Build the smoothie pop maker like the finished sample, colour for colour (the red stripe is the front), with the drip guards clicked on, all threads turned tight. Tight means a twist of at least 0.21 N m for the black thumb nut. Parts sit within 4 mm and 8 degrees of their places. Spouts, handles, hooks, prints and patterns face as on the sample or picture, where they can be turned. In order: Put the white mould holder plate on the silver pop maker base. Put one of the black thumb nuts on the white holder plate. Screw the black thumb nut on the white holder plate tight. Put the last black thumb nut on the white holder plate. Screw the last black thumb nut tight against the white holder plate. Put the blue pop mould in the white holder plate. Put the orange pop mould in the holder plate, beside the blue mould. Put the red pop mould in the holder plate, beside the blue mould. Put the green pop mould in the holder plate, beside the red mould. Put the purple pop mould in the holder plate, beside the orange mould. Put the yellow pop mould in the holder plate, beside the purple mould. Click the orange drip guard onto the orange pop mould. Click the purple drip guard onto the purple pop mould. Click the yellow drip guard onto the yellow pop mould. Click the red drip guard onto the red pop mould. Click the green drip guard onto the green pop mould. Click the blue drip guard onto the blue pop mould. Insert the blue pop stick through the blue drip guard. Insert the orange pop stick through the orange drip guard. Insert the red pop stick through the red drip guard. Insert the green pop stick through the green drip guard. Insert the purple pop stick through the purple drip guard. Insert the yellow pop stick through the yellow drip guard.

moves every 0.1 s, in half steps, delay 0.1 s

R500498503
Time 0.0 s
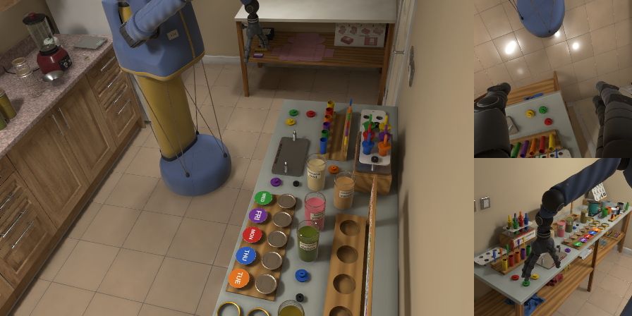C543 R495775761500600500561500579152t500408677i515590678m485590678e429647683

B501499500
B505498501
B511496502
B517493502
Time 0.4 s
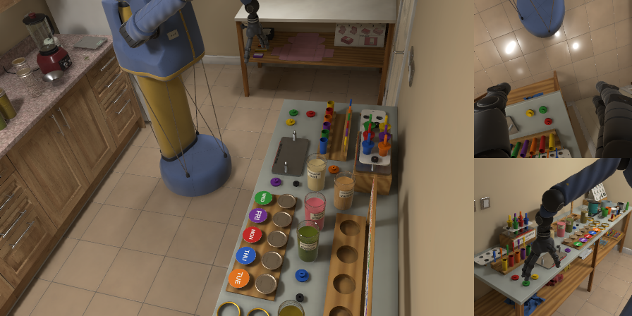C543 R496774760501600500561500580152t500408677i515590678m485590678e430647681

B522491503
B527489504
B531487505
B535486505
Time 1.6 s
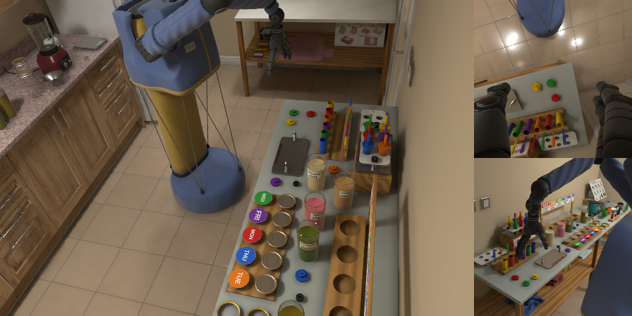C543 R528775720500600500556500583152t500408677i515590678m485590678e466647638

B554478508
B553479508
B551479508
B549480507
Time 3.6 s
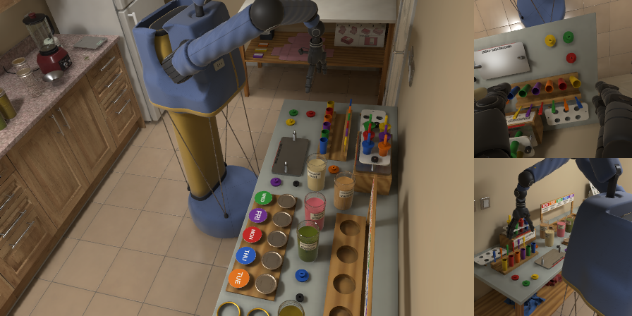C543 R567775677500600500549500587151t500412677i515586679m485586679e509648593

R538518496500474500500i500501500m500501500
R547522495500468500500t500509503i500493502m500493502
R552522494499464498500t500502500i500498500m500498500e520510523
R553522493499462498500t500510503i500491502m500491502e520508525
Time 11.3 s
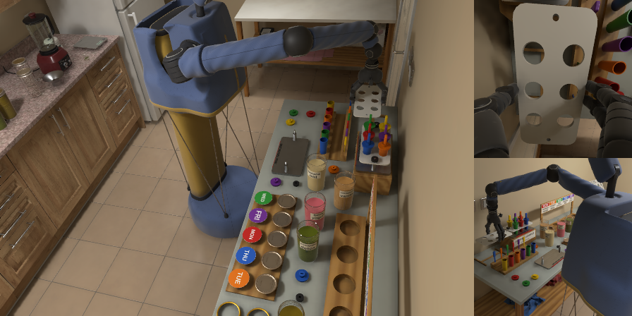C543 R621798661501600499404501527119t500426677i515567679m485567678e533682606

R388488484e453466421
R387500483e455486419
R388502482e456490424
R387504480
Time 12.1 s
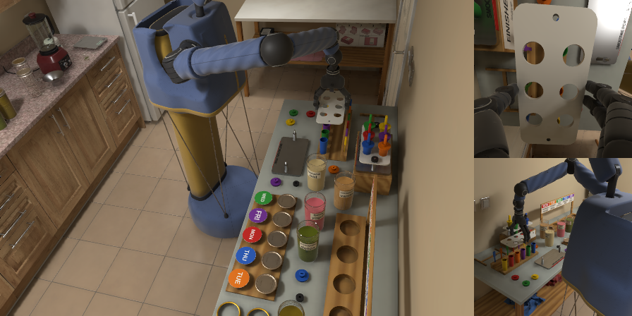C543 R574799651501600500404501526119t500426677i515567679m485567678e512674573

R396504457e441496434
R398504453499500503500
R400504449
R402504445
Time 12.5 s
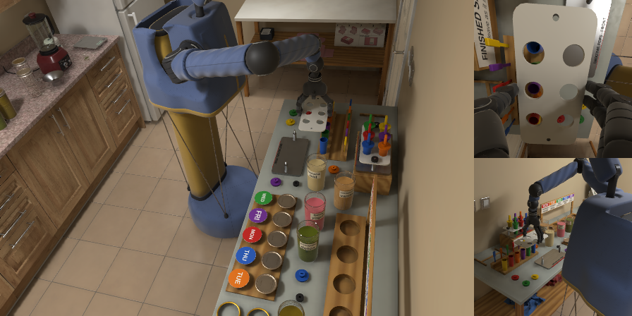C543 R556800641501600500404501526119t500426677i515567679m485567678e498673558

R405504442e423504434
R406504440e420502436
R408504439e416506436
R409510441e414514438
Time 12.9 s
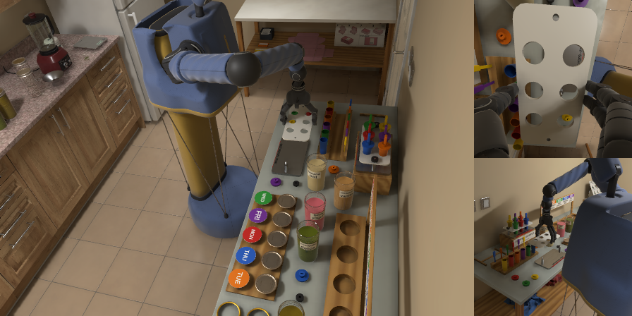C543 R533801626501600500404500526119t500426677i515567679m485567678e481674544

R413522443e416524441
R419542449e431540448
R431562455e447554454
R449572467e465560463
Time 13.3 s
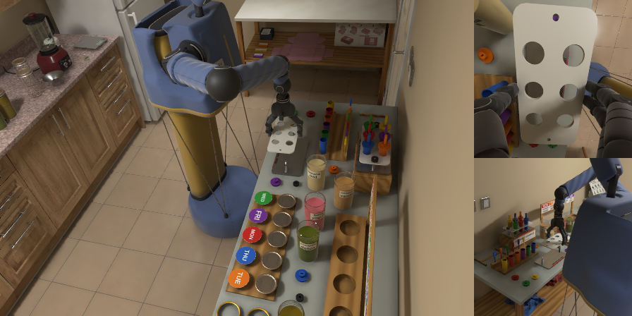C543 R518812615500600501404500526119t500426677i515567679m485567678e466681533

R469572483e484574470
R484560494e499570481
R494540499e499544488
R499518503
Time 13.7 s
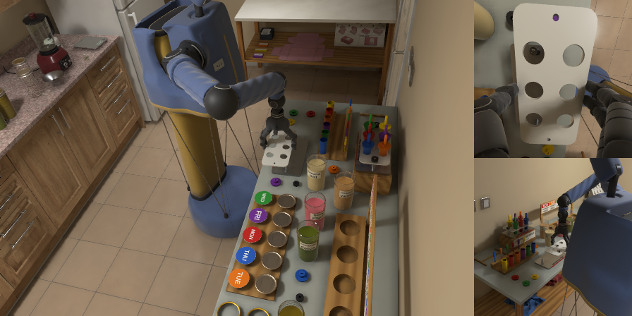C543 R515823613500600500404500526119t500426677i515567679m485567678e465693529

R499504503
hold
R499496503
hold
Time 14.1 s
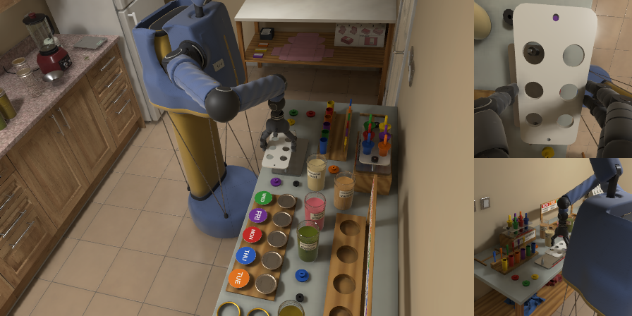C543 R515824613500600500404500526119t500426677i515567679m485567678e465694529

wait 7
R501496504
hold
hold
hold
R502498499
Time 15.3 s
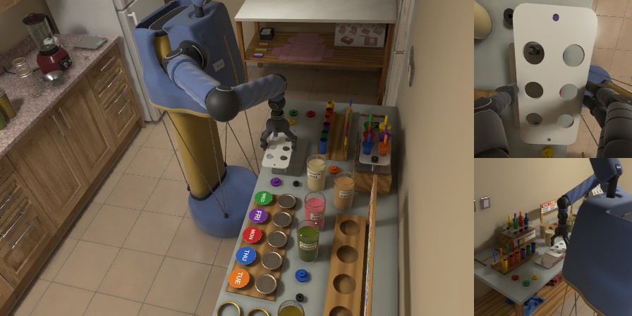C543 R515824613500600500404500526119t500426677i515567679m485567678e465694529

R504498495498500501500
R506498491498502501500
R505498494498502501500
R502498496
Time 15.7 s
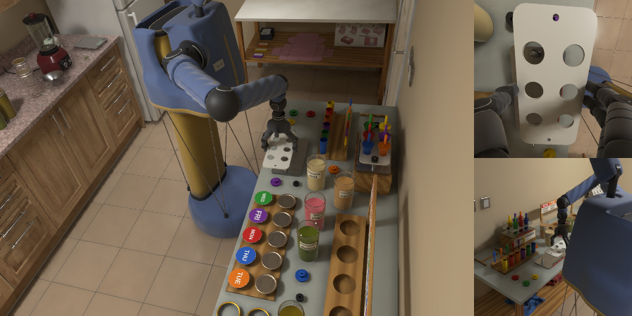C543 R516825611499600500404499527119t500426677i515567679m485567678e465694529

hold
R499496503
hold
hold
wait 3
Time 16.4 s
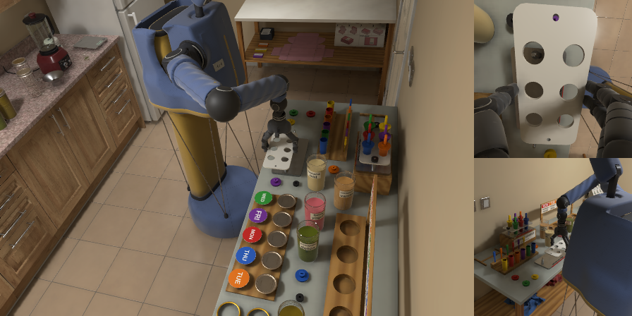C543 R516825611499600499404499527119t500426677i515567679m485567678e465694529

hold
R506496508
R516496516
R532498529
R546498539
R548498542e556496532
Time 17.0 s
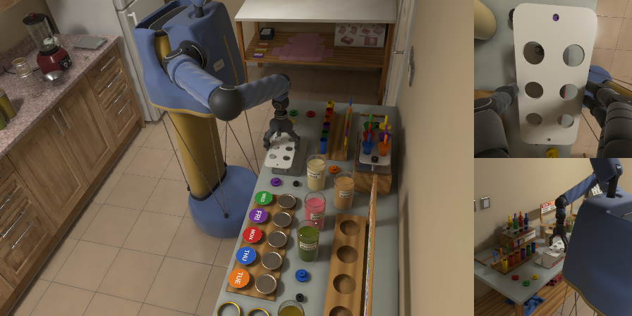C543 R521825615499600499404499527119t500426677i515567679m485567678e473694533

R542500537499500498500e548498528
R525504526
R512508514
R503506505
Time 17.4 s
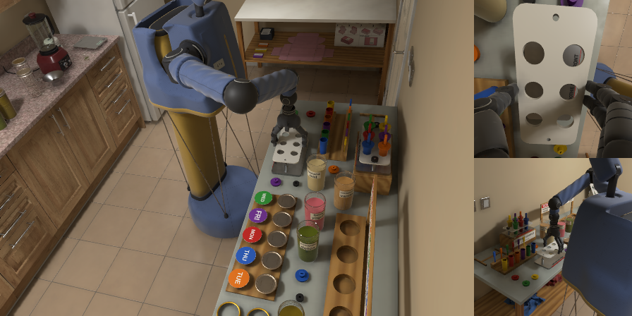C543 R528826622499600499404499527119t500426677i515567679m485567678e482694538

hold
R499498503
hold
hold
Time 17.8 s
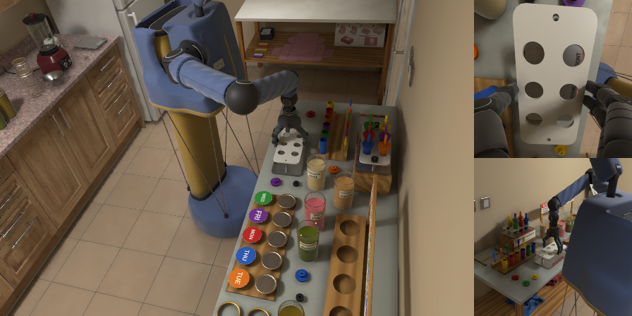C543 R529827622499600499404500527119t500426677i515567679m485567678e482695538

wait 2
R498502501
R499506503
R499508503
R499508503
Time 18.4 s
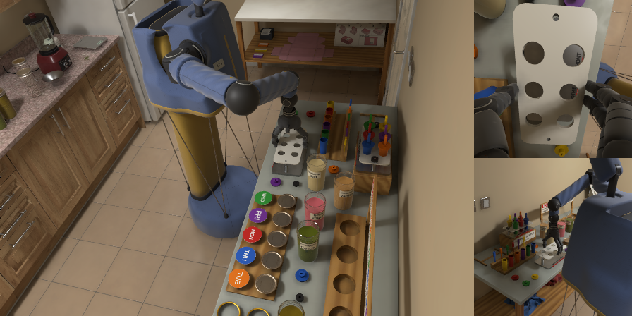C543 R529828622499600499404500527119t500426677i515567679m485567678e482696538

R499506503
hold
hold
R499504503
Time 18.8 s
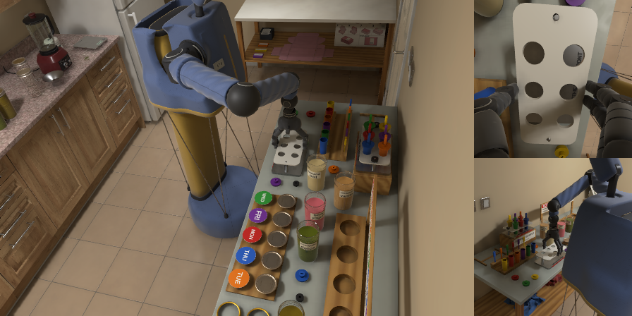C543 R529829622499600499404500527119t500426677i515567679m485567678e483697538

R499510503i500478500m500480501
R498512501
R498510501
R499506503
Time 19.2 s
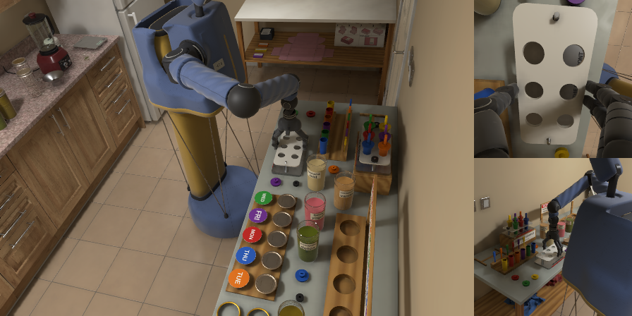C543 R529832622499600499404500527119t500426677i515567678m485567678e483699537

R499504503
hold
hold
Rt500521502i500483501m500485501
Rt500507501i500494501m500495501
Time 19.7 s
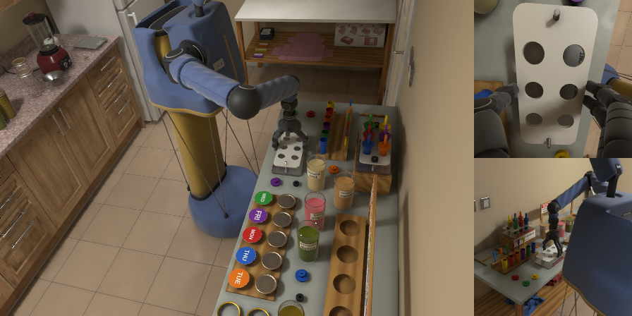C543 R529833622499600499404500527122t500424677i515569678m485569678e483700537

Rt500499500i500501500m500501500
Rt500498500i500502500m500502500
Rt500497500i500503500m500503500
Rt500496500i500504500m500504500
Rt500494500i500509500m500509500
Rt500497500
hold
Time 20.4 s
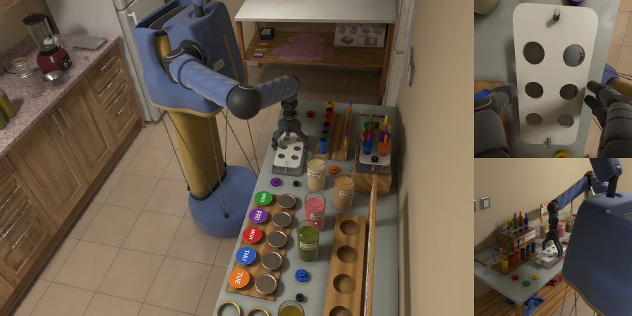C543 R529833622499600499404500527136t500418677i515577679m485577678e483700537

Rt500501500
R499496503t500510500i500496500m500495500
R499486503t500515500i500489500m500489500
R498474501t500512500m500489500
R499464498498498501500t500495500i500489500m500489500
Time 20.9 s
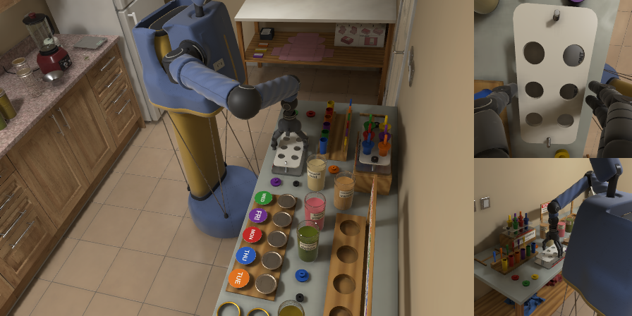C543 R529831622500600499404500527122t500427677i515572678m485571678e483698537

R497458492498492501500i500489500m500489500e479466495
R499460474498482501500i500489500m500489500
R500468454498472501500i500489500m500489500
R501476441498466501500i500489500m500488500
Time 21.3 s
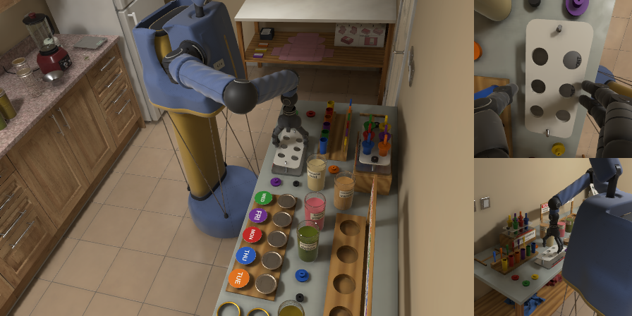C543 R529823616499600498401499515114t500421677i515557678m485557678e477692536

R501478434497464499500i500489500m500488500
R502478431497464499500i500488500m500488500e442484474
R500480432497462499500i500488500m500488500e444486478
R500480432497462499500i500488500m500488500e445490479
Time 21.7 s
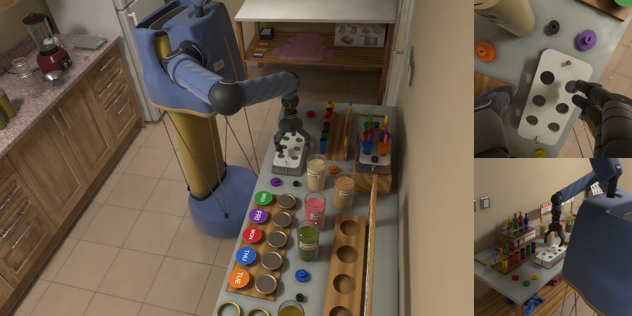C543 R529819603500600497400500492102t500421677i515546678m485545678e465688530

R499482431497462499500i500488500m500488500e442492479
R500482430496464498500t500510500i500499499m500499499
R502484431496464498500t500522501i500495499m500496499
R500486440497466499500t500514500i500495500m500495500
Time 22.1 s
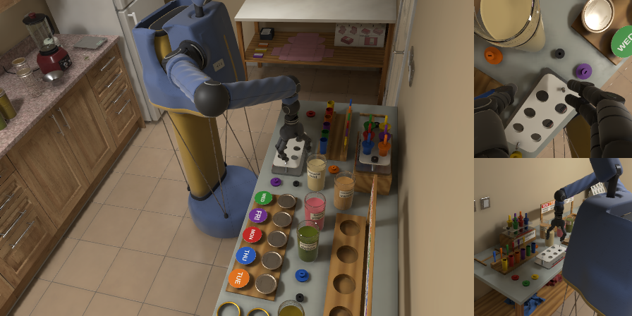C543 R529816585502600495408500461083t500430677i515536678m485535678e453686526

R501486448497472499500t500515499i500495500m500496500
R500488464497482499500t500514499i500496500m500496500
R500492478497490499500t500513499m500498500
Rt500512500
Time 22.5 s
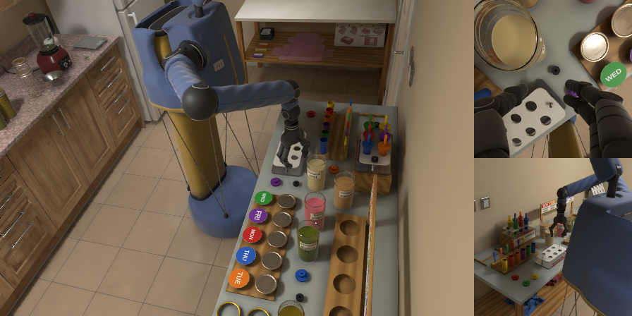C543 R529814577503600495414500448062t500447677i515531678m485531678e446686524

Rt500512500i500499500
Rt500512500
Rt500512500
Rt500503500i500497500m500497500
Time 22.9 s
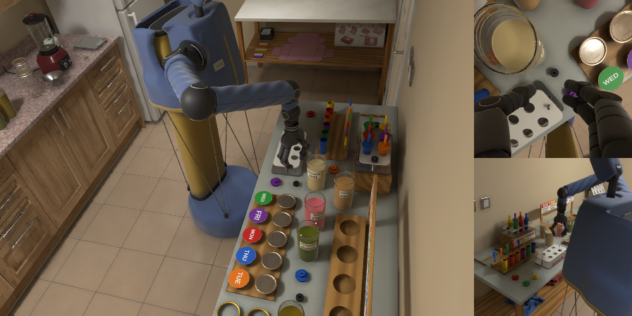C543 R530814576503600494415499448046t500461676i515530678m485529678e446686524

Rt500511498i500490498m500490498
Rt500501500i500500501m500501500
R499490503500498500500t500503500i500499500m500501500
R499480503t500500501i500505501m500506501e491488501
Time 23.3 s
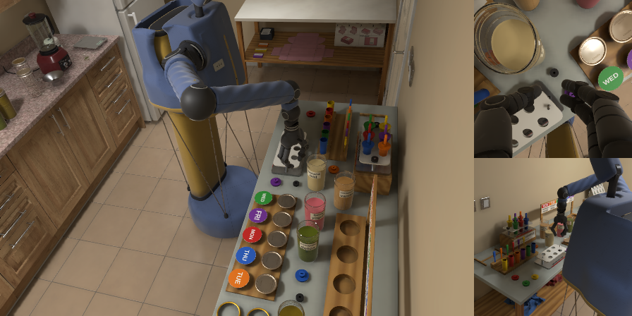C543 R530814576503600494415499447035t500468676i515525678m485525677e446686524

R500460500
R499440498
R498438494500506500500
R499450491501514502500
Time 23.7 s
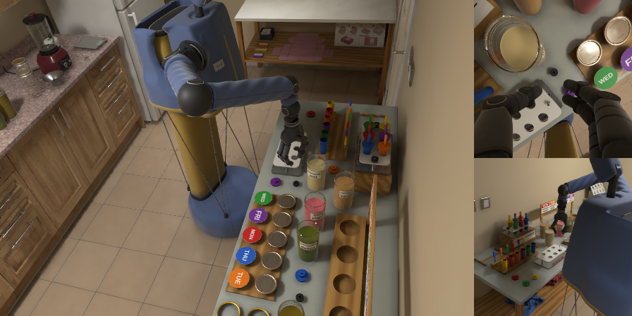C543 R529803575504600494415500448038t500469677i515529678m485529678e442680525

R500472490501524502500
R500488493503532501500e492498498
R499496496503536501500
R499498498504538502500
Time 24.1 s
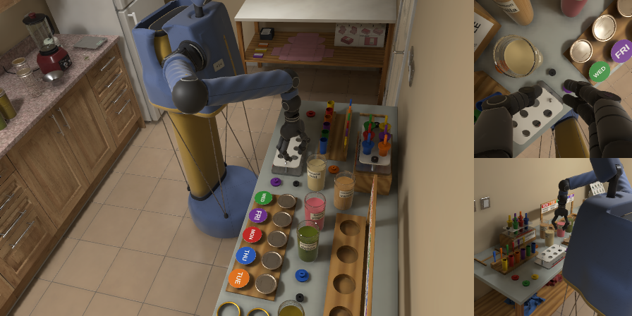C543 R529800573502600495407500464038t500469677i515529678m485530678e440679525

R498500501504536502500
R500498500501536502500
R500496500501536502500
R499498503503536501500
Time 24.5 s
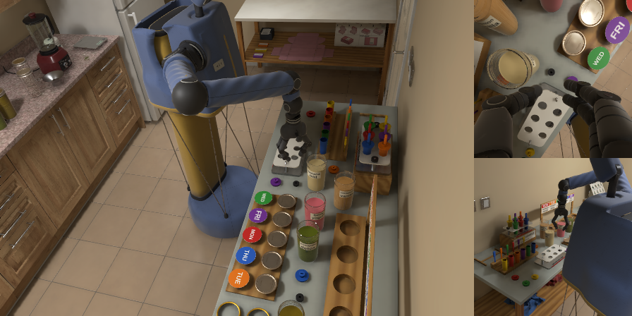C543 R529800572500600497400499491038t500469677i515529678m485530678e440681524

R498500501504536499500e488510493
R498500501503536498500
R498498501502538499500
R498500501503538501500
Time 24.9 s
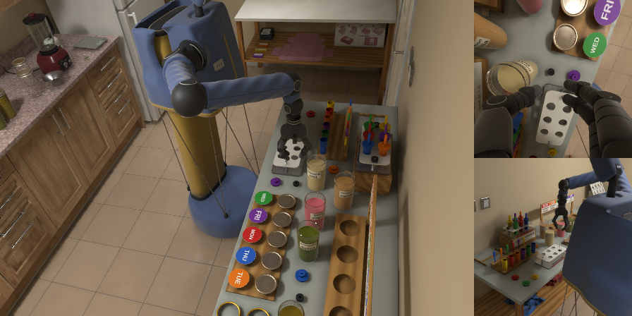C543 R529801572500600500402500518038t500469677i515529678m485530678e439682523

R501500502503536501500
R501498502503536498500
R498498501503536498500
R498500501503536498500e484510494
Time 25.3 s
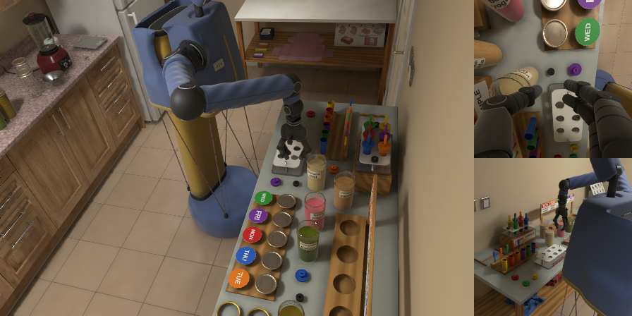C543 R530801572501600503410500544038t500469677i515529678m485530678e436685522

R498500501502536499500
R499500503501536497500
R499502503502536496500
R498504501503536498500
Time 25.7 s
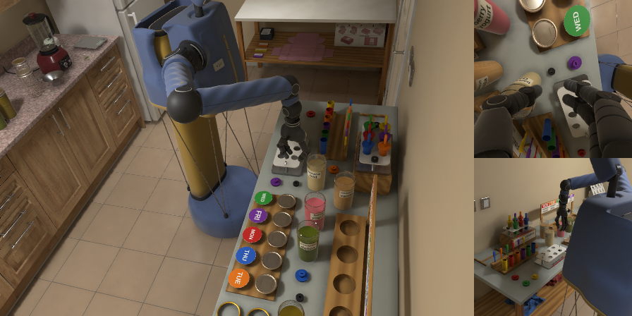C543 R529802572503600504425500566038t500469677i515529678m485530678e434687521

R498524497502528499500
R501552494499518498500e502532492
R503580498e510544490
R504596499500502500500e519552492
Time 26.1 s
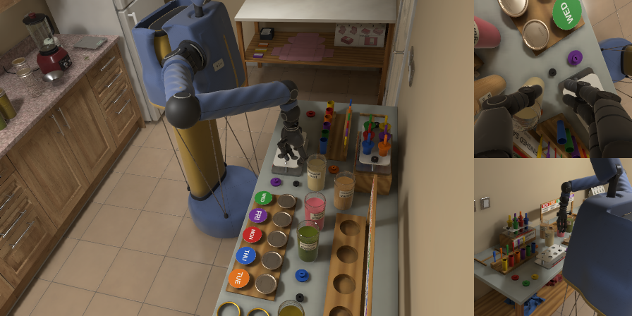C543 R530812570505600504438500579038t500469677i515529678m485530678e435693519

R504594502e519554492
R502580503e515546494
R499556506e509534496
R501534504e505524497
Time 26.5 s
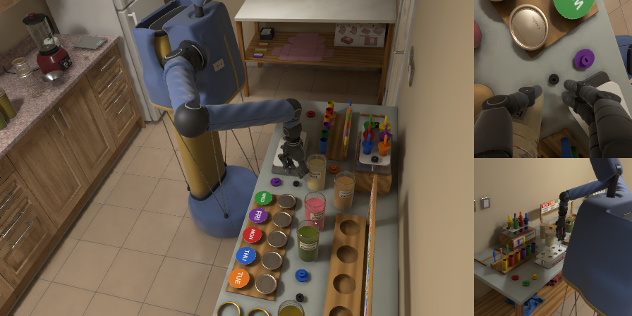C543 R531829570504600504438499579038t500469677i515529678m485530678e439702519

R501514504e501514497
R501504504e499508498
R499500503e496506498
Re496504498
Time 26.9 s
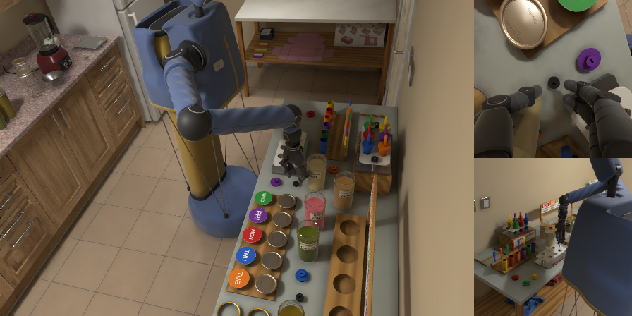C543 R531833571505600504438500579038t500469677i515529678m485530678e440703518

hold
hold
hold
R499506503
R501518504
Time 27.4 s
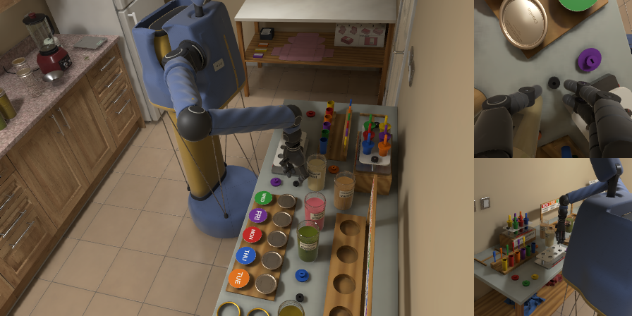C543 R531833570505600504438500579038t500469677i515529678m485530678e440704518

R501536504
R501546504
R501540504
R501526504e504514499
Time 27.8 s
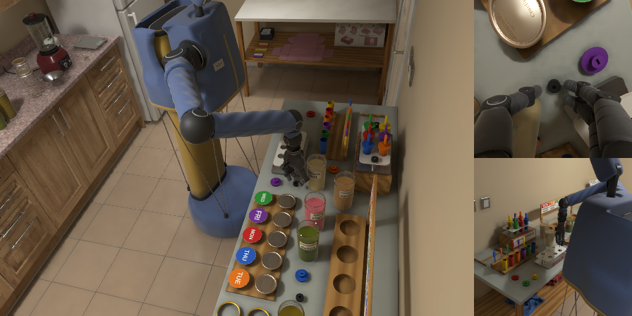C543 R531841571505600504438499579038t500469677i515529678m485530678e443709518

R499510503
hold
hold
hold
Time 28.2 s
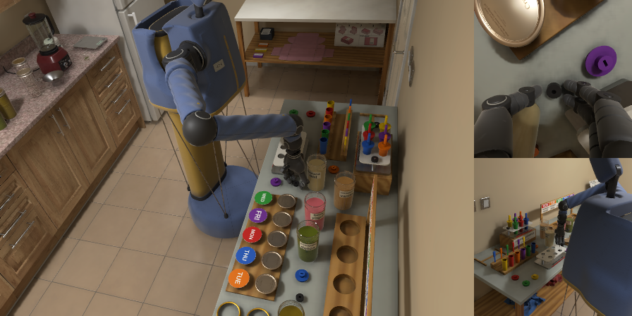C543 R531844571505600504438500579038t500469677i515529678m485530678e443709518

hold
Rt500508500i500492500m500492500
Rt500512500i500488500m500489500
Rt500512500i500488500m500488500
Rt500511500i500489500m500489500
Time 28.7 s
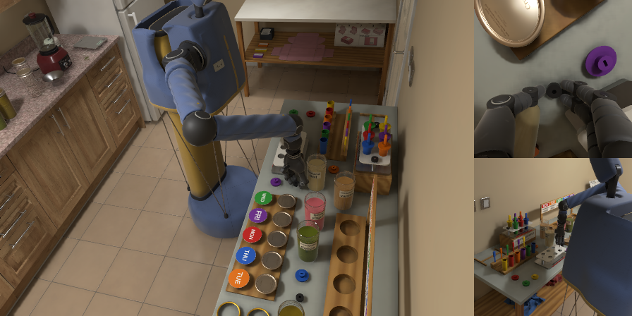C543 R531844571505600504438500579021t500477677i515520679m485522678e443709518

Rt500503499i500498499m500498499
Rt500508496i500495497m500495497
Rt500514493i500491495m500491495
Rm500490496
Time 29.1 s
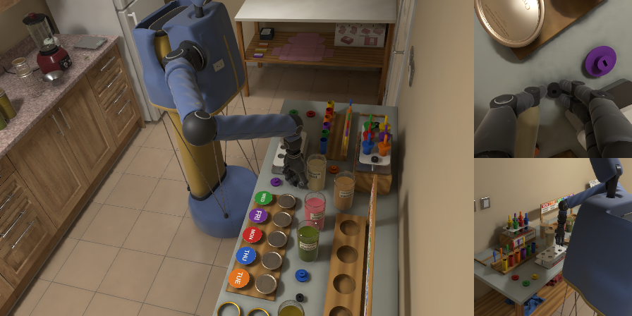C543 R531844571505600504438500579019t500479676i515520678m485521678e443709518

R499490503t500515494i500488496m500488496
R499482503t500514495
R495468506500498500500
R482456512500492500500
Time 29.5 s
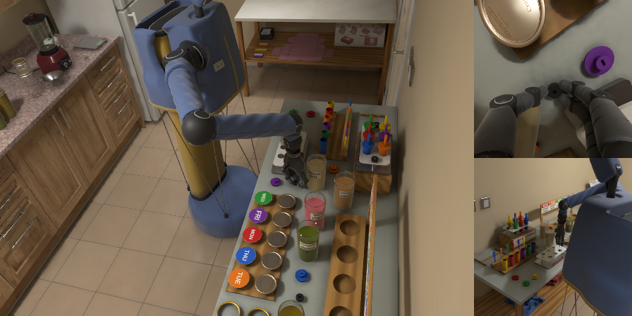C543 R531841571505600504438500578018t500479676i515520678m485521678e442708518

R462448523500488500500
R440444533500484500500e451474492
R439444542500480500500e455470494
R453446551500480500500e476472500
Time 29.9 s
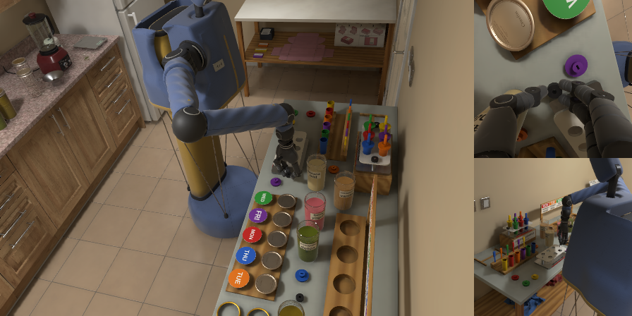C543 R520829577506600505429501571018t500479676i515520678m485521678e434702517

R478448561501482502500e503474505
R509448566501482502500e535470512
R528458566499482503500e557472517
R536468560499486503500e564480519
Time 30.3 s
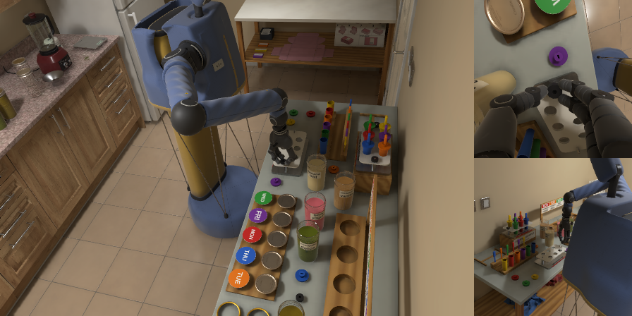C543 R521819591504600505420501560018t500479676i515520678m485521678e440695520

R529484546501490502500e546490515
R516500528500492500500
R505506511
R501502504502498499500
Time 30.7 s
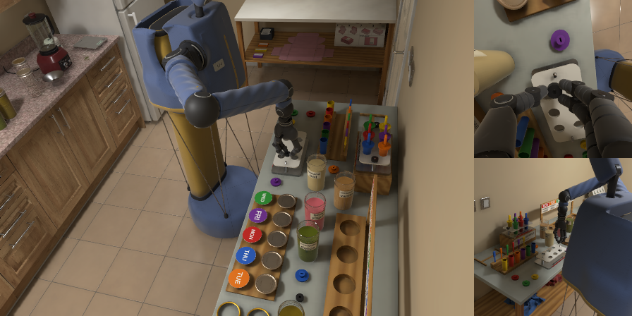C543 R524819596504600505417500556018t500479676i515520678m485521678e449694523

R499498503
hold
hold
hold
hold
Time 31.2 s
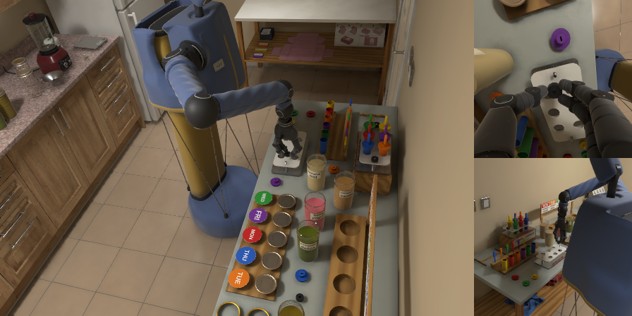C543 R524819596504600506417500556018t500479676i515520678m485521678e448694522

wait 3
R497500499
R494504495
R488510489
R485514486
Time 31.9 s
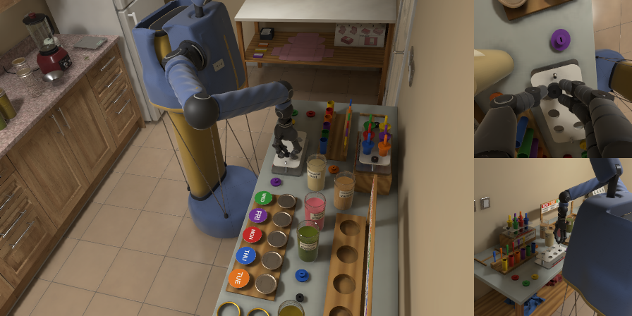C543 R524820595504600506417500556018t500479676i515520678m485521678e446695522

R488516489
R495512496
R498506501
hold
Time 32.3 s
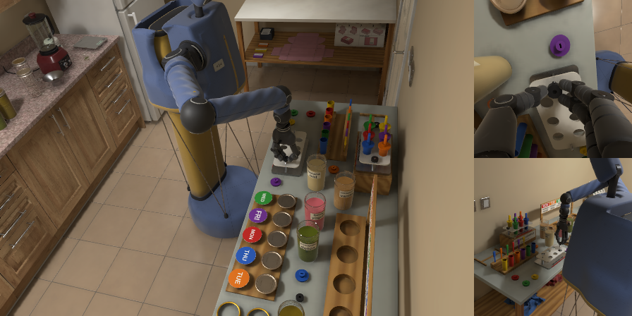C543 R522823593504600506417500556018t500479676i515520678m485521678e444697521

hold
hold
R498498501
R498502501
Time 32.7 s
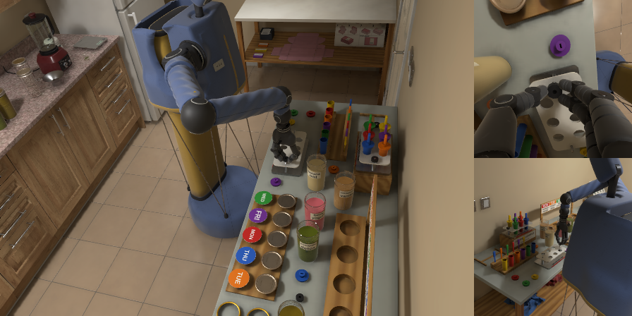C543 R522823592504600506417500556018t500479676i515520678m485521678e444697521

R499504503
R499506503
R499506503
R499508503
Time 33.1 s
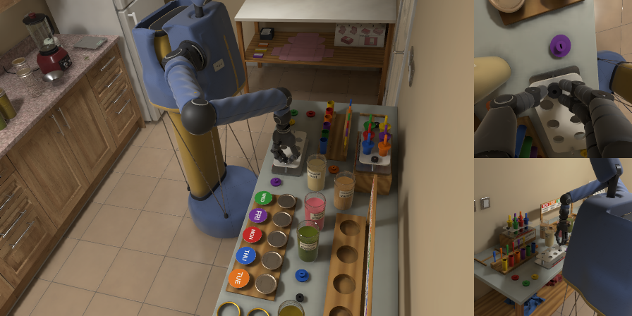C543 R522825592504600506417500556018t500479676i515520678m485521678e444699520

R499508503
R499508503
R497508502
R497508502e500504500
